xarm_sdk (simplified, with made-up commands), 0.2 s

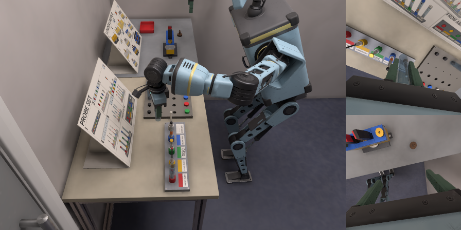R 380 -441 218, 0 0 -100, 0 -100 0, 110. L 565 431 154, 1 -1 -100, 27 -96 1, 24. Base. Camera 516 1237 935, -1 -71 -70, -100 2 0
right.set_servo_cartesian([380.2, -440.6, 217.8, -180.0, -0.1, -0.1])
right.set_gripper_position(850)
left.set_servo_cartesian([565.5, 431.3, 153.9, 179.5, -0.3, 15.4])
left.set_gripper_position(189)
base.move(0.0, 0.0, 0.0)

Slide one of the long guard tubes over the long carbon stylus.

right.set_servo_cartesian([380.3, -440.6, 217.6, -180.0, -0.1, 0.0])
left.set_servo_cartesian([549.2, 480.4, 165.9, 180.0, -0.5, 19.9])
left.set_gripper_position(2)
base.move(0.1, 0.1, 0.0)
